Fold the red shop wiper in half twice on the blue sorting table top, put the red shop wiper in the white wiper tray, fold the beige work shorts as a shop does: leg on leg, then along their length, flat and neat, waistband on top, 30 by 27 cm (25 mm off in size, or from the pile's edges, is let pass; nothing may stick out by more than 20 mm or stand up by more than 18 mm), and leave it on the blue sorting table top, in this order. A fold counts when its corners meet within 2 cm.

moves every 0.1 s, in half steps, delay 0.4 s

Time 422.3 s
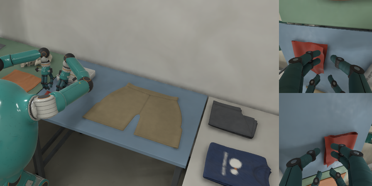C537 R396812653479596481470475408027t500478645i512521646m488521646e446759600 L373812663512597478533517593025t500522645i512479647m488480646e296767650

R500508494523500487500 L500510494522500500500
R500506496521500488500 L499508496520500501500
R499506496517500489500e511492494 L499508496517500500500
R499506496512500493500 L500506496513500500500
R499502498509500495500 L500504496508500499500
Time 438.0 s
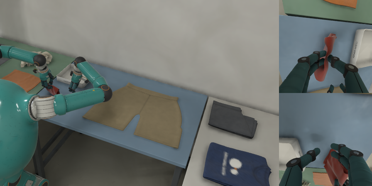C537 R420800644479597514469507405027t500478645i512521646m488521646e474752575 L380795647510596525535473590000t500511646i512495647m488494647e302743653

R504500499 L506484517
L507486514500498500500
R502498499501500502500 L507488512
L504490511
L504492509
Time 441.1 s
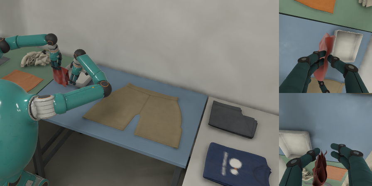C537 R419786651480596522470515406027t500478645i512521646m488521646e472746578 L391772669506597524525476594000t500511646i512495647m488494647e315731649

R498496501 L506498511
L501500504
hold
hold
hold
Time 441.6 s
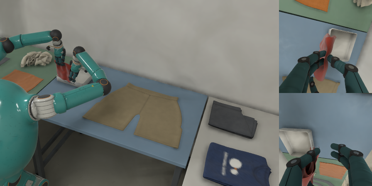C537 R419783652480595523471517406027t500478645i512521646m488521646e471744579 L395770676505597524523476594000t500511646i512495647m488494647e320730648

L498500501
L496500500 B501499500
L495500498 B502497500
L493500498 B502496500
L491500499 B502495500
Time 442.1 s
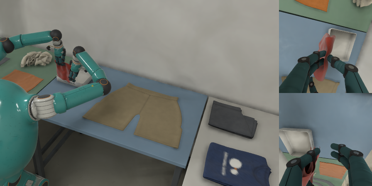C537 R419783652480595523471517406027t500478645i512521646m488521646e471744579 L395770676506597524523475594000t500511646i512495647m488494647e320730648

L487500499 B503494500
L484500497e482496504 B504494500
L484500497e482492504 B505493500
L482498498 B505492500
L482500496 B505491500
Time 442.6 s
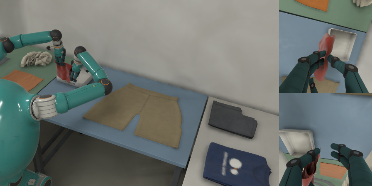C537 R421782652480595523471517406027t500478645i512521646m488521646e474744579 L395770676506597524523475594000t500511646i512495647m488494647e320730649

L479500495 B506490500
L476500494 B506489500
L475500496 B506488501
L473500495498500501500 B507488501
L471500496 B508488500
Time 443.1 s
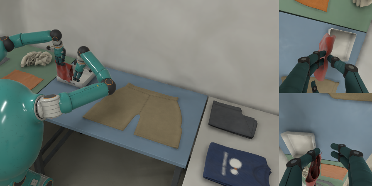C537 R426782654480595523471517406027t500478645i512521646m488521646e479745581 L395770676506597524523475594000t500511646i512495647m488494647e319730651

L471502496 B508487500
L471502496 B508486500
L470498494 B508486500
L469498492 B508486500
L468500495 B508486500
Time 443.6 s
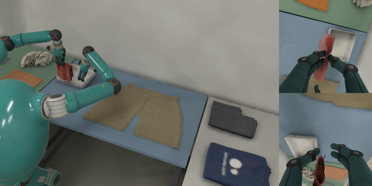C537 R435783655480595523471517406027t500478645i512521646m488521646e487745582 L395770676506597524522476594000t500511646i512495647m488494647e319730654

L468502495 B508486500
L468500495 B508486500
L468500495 B508485501
L468500495 B508485501
L470500494 B508486500
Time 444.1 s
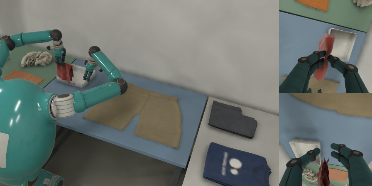C537 R444783657480595523471517406027t500478645i512521646m488521646e496745584 L395770676506597524522476594000t500511646i512495647m488494647e319731656

L470500494 B508487500
L468500495 B508487500
L470500494 B508487500
L473500495 B508487500
L475500495 B507488500
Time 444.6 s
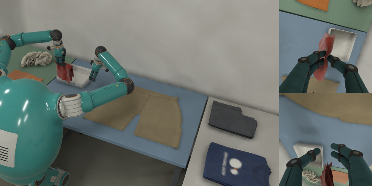C537 R452783658480595523471517406027t500478645i512521646m488521646e505745585 L395770676506597524522476594000t500511646i512495647m488494647e319731657

L475500495 B506488500
L475500496e474492493 B506489500
L477500496 B506490501
L480498497 B506491501
L480502497 B505492500
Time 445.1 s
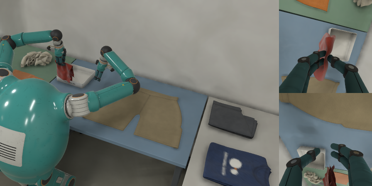C537 R460783660480595523471517406027t500478645i512521646m488521646e513745587 L396770676506597524522476594000t500511646i512495647m488494647e320731657

L482500498 B504492500
L486500497 B504493500
L489498498 B503494500
L489500500 B503495500
L491500499 B502497500
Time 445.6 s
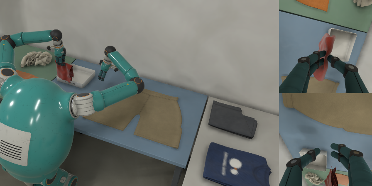C537 R465783661480595523471517406027t500478645i512521646m488521646e518744588 L395770676506597524522476594000t500511646i512495647m488494647e319730656

L495500498 B501498500
L495500498
B501499500
hold
hold
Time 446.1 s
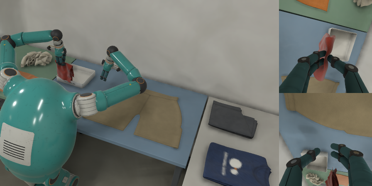C537 R468783661480595523471517406027t500478645i512521646m488521646e521744589 L396770676506597524522476594000t500511646i512495647m488494647e320730656

hold
hold
hold
hold
hold
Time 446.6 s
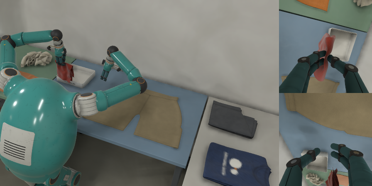C537 R468783662480595523471517406027t500478645i512521646m488521646e521744589 L396770676505597524522476594000t500511646i512495647m488494647e320730656

hold
hold
hold
hold
hold
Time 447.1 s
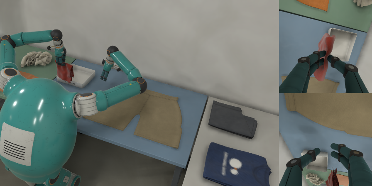C537 R468783662480595523471517406027t500478645i512521646m488521646e521744589 L396770676505597524522476594000t500511646i512495647m488494647e320730656

hold
hold
hold
hold
hold
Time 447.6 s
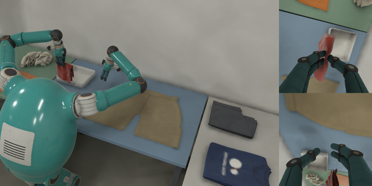C537 R468783662480595523471517406027t500478645i512521646m488521646e521744589 L396770676505597524522476594000t500511646i512495647m488494647e320730656

hold
hold
R497500503 L502500506
R492498507 L504500511
R487498511501500497500 L508500516
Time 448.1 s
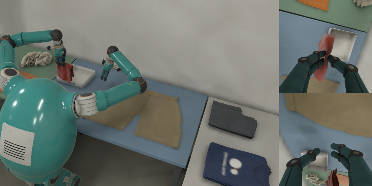C537 R468783662480595523471517406027t500478645i512521646m488521646e521744589 L396770676505597524522476594000t500511646i512495647m488494647e320730656

R484498514 L510500522500498500500
R482496520503502497500 L512500527
R479496523503502497500 L514500533
R473494525502502495500 L518500538502498499500
R472494527502502495500 L520502542
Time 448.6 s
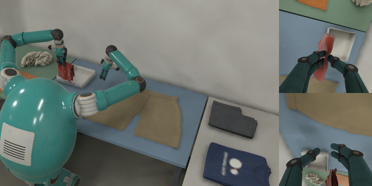C537 R466782664481595524471518406027t500478645i512521646m488521646e519744591 L397770680505597523522476595000t500511646i512495647m488494647e322730657

R472494529502500495500 L520502544500498500500
R472494529502500495500 L520500544500496500500
R472494529504502494500 L520500544
R472494529505502496500 L520502544502498499500
R474494529505502496500 L520504544502498499500
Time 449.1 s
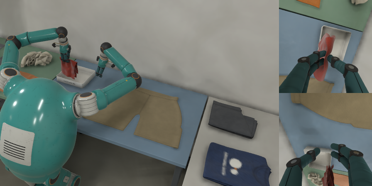C537 R459781671486595526471521407027t500478645i512521646m488521646e512743599 L402770690505597523520476595000t500511646i512495647m488494647e329732659

R474492529506502493500 L521506546502496499500
R477492530506500493500 L521508546
R479492531507500495500 L521508546500496500500
R482494532507502495500 L520510544500496500500
R482494532506502493500 L522514541502496499500
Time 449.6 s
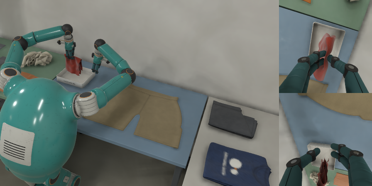C537 R451779679491595530470526408027t500478645i512521646m488521646e503741606 L407771703504597524517476596000t500511646i512495647m488494647e338733660

R480496533506500493500 L520516542
R480498533507500495500 L517518541502498499500
R483500534506502493500 L516524539
R484504532506502493500 L518528536
R485508529506502493500 L512530526
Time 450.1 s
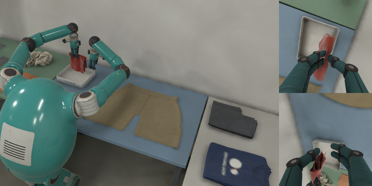C537 R446777688496594535472533410027t500478645i512521646m488521646e494739612 L413775715503597524514476596000t500511646i512495647m488494647e350734661

R488510526504502494500 L507530514
R491512521505502496500 L502528506e503508501
R492516514503500497500 L500526500e497506503
R495516510501500497500 L500520500
R496512508 L500516500
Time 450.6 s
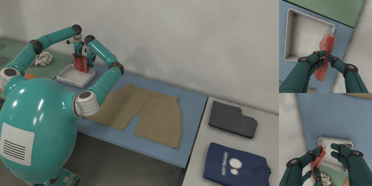C537 R442779698502592540472539412027t500478645i512521646m488521646e486739616 L416783723503597524513476596000t500511646i512495647m488494647e359737660

R498506505 L500508500
hold
hold
hold
hold
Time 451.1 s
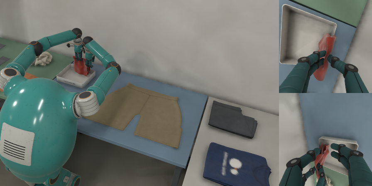C537 R441782700504591541472540413027t500478645i512521646m488521646e483740617 L416788723503597524513476596000t500511646i512495647m488494647e358739660

hold
hold
hold
hold
L499502498
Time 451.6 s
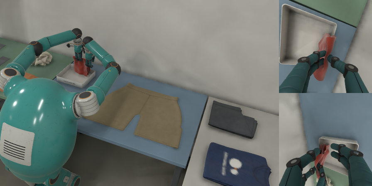C537 R441782700504591541472540413027t500478645i512521646m488521646e483740617 L416788723503597524513476596000t500511646i512495647m488494647e358739660

L499506498
L499510496
L498512494498498501500
L497512491
L495510487500500500500
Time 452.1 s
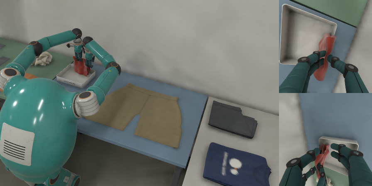C537 R441782700504591541472540413027t500478645i512521646m488521646e483740617 L416788723503597524513475596000t500511646i512495647m488494647e358740660

L494506485500502500500
L494504483
L495504481500502500500
L493504481500502500500
L493506481
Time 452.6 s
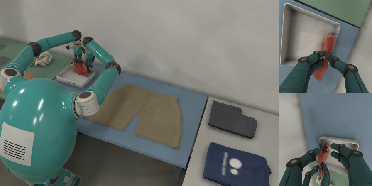C537 R441782700504591541472540413027t500478645i512521646m488521646e483740617 L415791720503597524513476596000t500511646i512495647m488494647e354741661

L493506481498502501500
L495504481
L496504482
L494504485499502498500
L495504487
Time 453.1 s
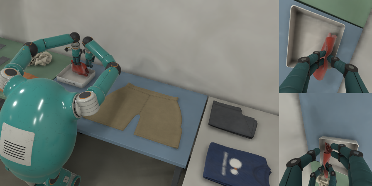C537 R441782700504591541472540413027t500478645i512521646m488521646e483740617 L414792715503597524515476596000t500511646i512495647m488494647e349742661

L497502491
L498502494
L499502496
hold
hold
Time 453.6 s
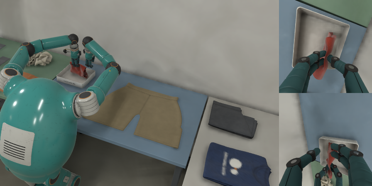C537 R441782700504591541472540413027t500478645i512521646m488521646e483740617 L413793711504597523516476596000t500511646i512495647m488494647e345743662

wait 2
L501500502
L500500504
L498500507503500501500
L499502509
L497504510
L496504508
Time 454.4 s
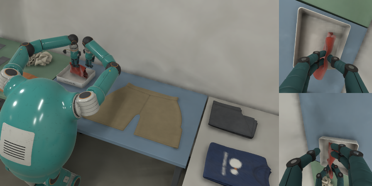C537 R441782700504591541472540413027t500478645i512521646m488521646e483740617 L412793711504597523516477596000t500511646i512495647m488494647e344743662

L496506506
L496506506498500501500
L496506506
L498506505
L499508503
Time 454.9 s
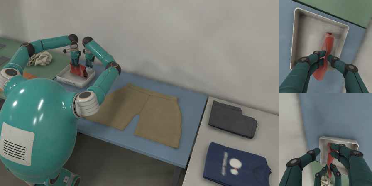C537 R441782700504591541472540413027t500478645i512521646m488521646e483740617 L412794713504597524516476596000t500511646i512495647m488494647e345744662

L499506503498500501500
hold
L500500500
hold
hold
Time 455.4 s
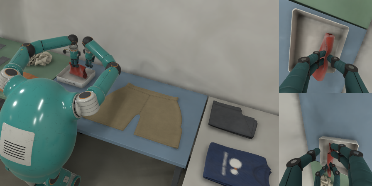C537 R441782700504591541472540413027t500478645i512521646m488521646e483740617 L411796714503597523516477596000t500511646i512495647m488494647e346745662

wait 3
L499500498
L499502496500502500500
L497504492
L497506492499502498500
L497508491
L494508489
